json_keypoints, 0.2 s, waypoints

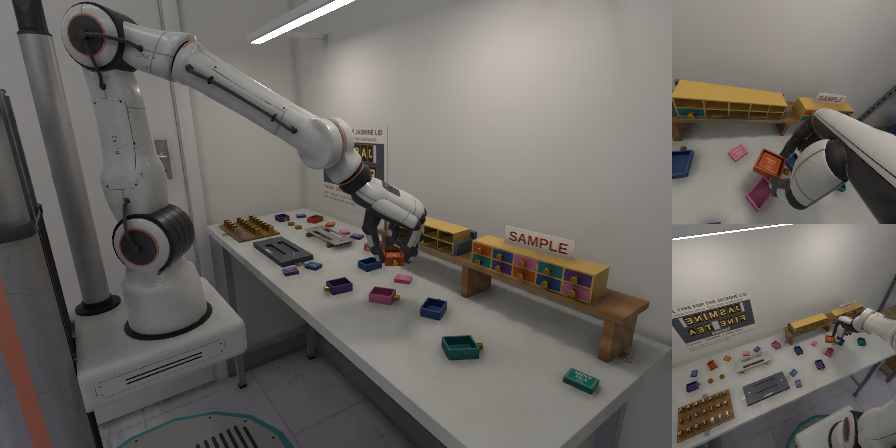R 483 -228 109, 13 18 -98, 80 -60 -1, 19, tips 22 39 176, 22 95 178, 9 63 89, -14 60 80, -31 59 72. Base. Camera -42 -792 405, 53 80 -28, 82 -57 -4
{"arm": {"points": [467.4, -249.8, 225.9, 467.1, -216.6, 108.9, 498.2, -239.9, 108.7], "thumb": [21.6, 39.0, 176.3], "index": [21.9, 95.1, 177.9], "middle": [9.1, 63.2, 89.3], "ring": [-14.3, 59.9, 79.7], "little": [-31.1, 59.4, 72.0]}, "base": [0.0, 0.0, 0.000]}

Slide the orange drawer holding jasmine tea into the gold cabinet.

{"arm": {"points": [476.6, -232.4, 230.9, 487.8, -205.8, 113.9, 503.5, -223.1, 113.8], "thumb": [22.5, 55.5, 172.4], "index": [24.0, 78.4, 173.8], "middle": [9.1, 63.3, 89.3], "ring": [-14.7, 60.3, 79.4], "little": [-30.5, 59.3, 71.9]}, "base": [0.6, -0.5, 0.000]}
